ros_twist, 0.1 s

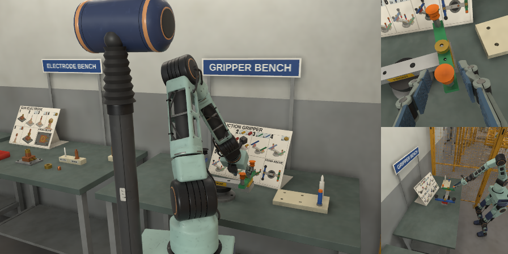R 598 -100 1023, 72 -15 -68, -23 -97 -3, 48. Base. Camera -766 -162 1581, 95 19 -25, 19 -98 -3

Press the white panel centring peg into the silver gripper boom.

twist: {linear: {x: -0.103, y: -0.021, z: 0.150}, angular: {x: 0.00, y: -0.01, z: -0.04}}
gripper: {position: 0.045}
cmd_vel: {linear: {x: 0.000, y: 0.000}, angular: {z: 0.00}}
